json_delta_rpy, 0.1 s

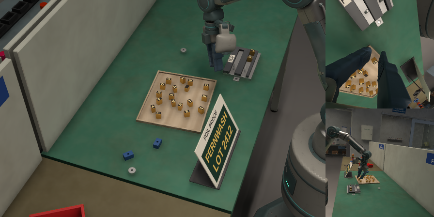R 405 -305 83, -12 34 -93, -32 88 36, 22. Base. Camera 547 1064 1225, 3 -71 -70, -100 -2 -3

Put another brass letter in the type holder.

{"arm": {"position": {"x": 19.6, "y": 17.8, "z": 0.1}, "rotation": {"roll": -0.3, "pitch": 0.0, "yaw": 5.7}}}
